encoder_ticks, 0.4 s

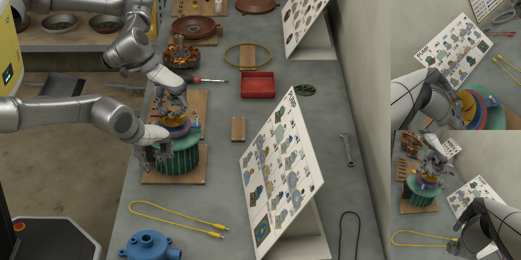R joints 95 91 -106 125 91 -30 7, 576 -327 225, 0 0 -100, 72 70 0, 13, tips 15 30 134, 16 71 135, 7 47 81, -11 43 72. L joints 70 32 -72 118 39 -88 83, 591 -47 185, -1 -1 -100, -97 25 1, 7, tips 17 -34 122, 18 -67 124, 7 -47 80, -10 -44 71. Torso joints 724. Base. Camera 798 -1569 1246, -7 80 -59, 100 6 -4
3125,3084,842,3467,3089,1712,2123,13,15,30,134,16,71,135,7,47,81,-11,43,72,2844,2410,1233,3389,2496,1050,2992,7,17,-34,122,18,-67,124,7,-47,80,-10,-44,71,724,0,0,2048

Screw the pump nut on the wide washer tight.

3127,3083,842,3468,3087,1710,2127,13,15,30,134,16,72,135,7,47,80,-11,43,72,2884,2326,1213,3340,2522,825,3299,5,17,-36,121,19,-64,123,7,-47,80,-10,-44,71,723,0,0,2048
